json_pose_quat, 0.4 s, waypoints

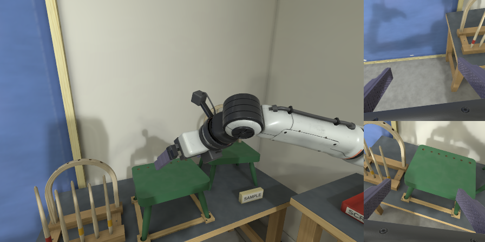R 526 -288 419, 77 0 -64, -1 -100 0, 128. L 533 411 402, 76 -11 -64, -14 -99 0, 128. Base. Head -33 15. Camera 148 -50 646, 81 -52 -25, -54 -84 0
{"right": {"position": [0.526, -0.288, 0.419], "rotation": [0.002, 0.905, -0.002, 0.426], "gripper": 0.128}, "left": {"position": [0.533, 0.411, 0.402], "rotation": [0.029, 0.904, -0.062, 0.422], "gripper": 0.128}, "base": [0.000, 0.000, 0.000], "head": [-0.572, 0.253]}

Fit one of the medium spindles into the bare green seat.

{"right": {"position": [0.526, -0.287, 0.418], "rotation": [0.002, 0.905, -0.003, 0.425]}, "left": {"position": [0.533, 0.412, 0.402], "rotation": [0.031, 0.904, -0.066, 0.421]}, "base": [0.091, -0.010, -0.207]}
